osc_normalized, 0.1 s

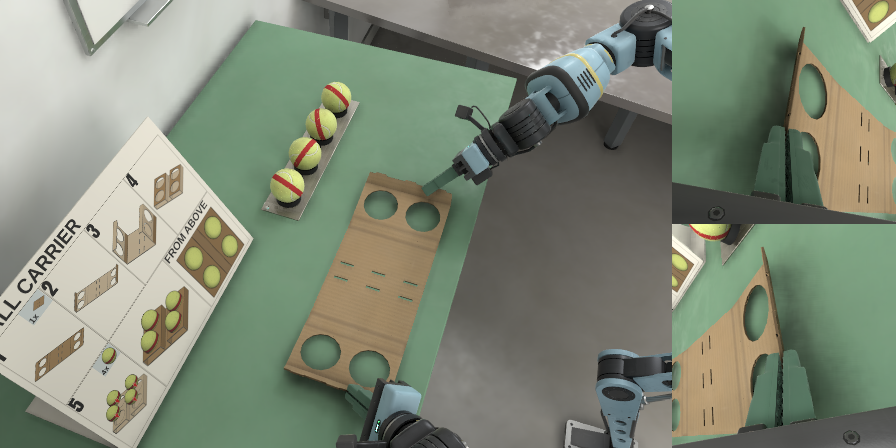R 600 -207 35, 69 41 -60, -7 -78 -62, 2. L 642 226 32, 60 -52 -60, -7 -79 61, 2. Base. Camera 581 549 904, 16 -58 -80, -97 -26 -1

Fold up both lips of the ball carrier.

[0.004, 0.020, 0.043, -0.072, 0.007, -0.005, 1.00, -0.001, -0.027, 0.049, 0.071, -0.007, 0.002, 1.00, 0.000, 0.000, 0.000]
